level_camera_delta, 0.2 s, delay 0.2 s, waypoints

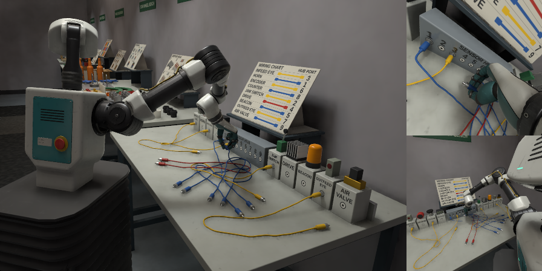R 116 450 1324, 0 100 1, 95 0 32, 10, tips 16 36 123, 23 60 125, 6 60 125, -10 43 56, -22 42 51. Base. Camera 522, 1 29 96, 100 -3 0

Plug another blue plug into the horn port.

R504501476499565500490t502517494i499493498m500492496r500500500l500500500 B500500500
